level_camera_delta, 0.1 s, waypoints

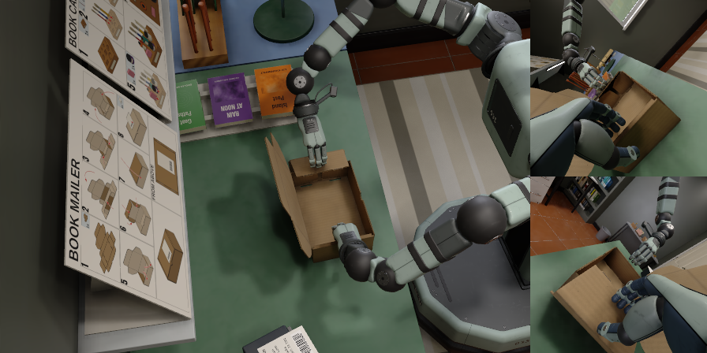R 33 1559 1095, 5 98 -17, 21 -18 -96, 33, tips 13 17 105, 18 62 105, 4 62 105, -11 63 102. L 94 1561 836, -4 98 20, 21 20 -96, 33, tips 12 -16 105, 18 -62 105, 3 -62 105, -11 -63 102. Base. Camera 1653, -6 83 55, 100 7 0

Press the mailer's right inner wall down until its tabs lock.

R502500502501500500501t500499500i500500500m500500500r500501501 L500500498499500499500t500500500i499499499m500500500r500501500 B500500500
